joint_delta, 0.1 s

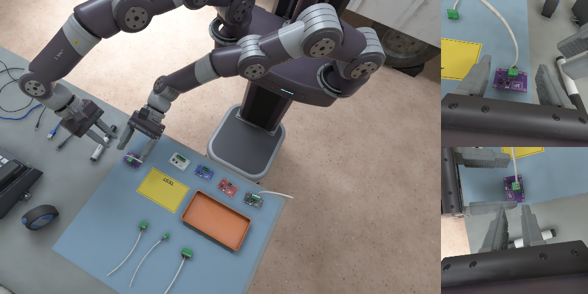R joints 29 56 23 41 -150 -78 -127, 544 -331 84, 1 55 -84, 100 -3 -1, 24. L joints -58 64 45 18 93 -48 118, 535 -265 47, 90 -4 -43, -4 -100 1, 69. Torso joints 674. Camera 675 59 768, -38 -12 -92, -47 88 8

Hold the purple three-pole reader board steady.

R485484514516506518504500 L514552456485498514490500
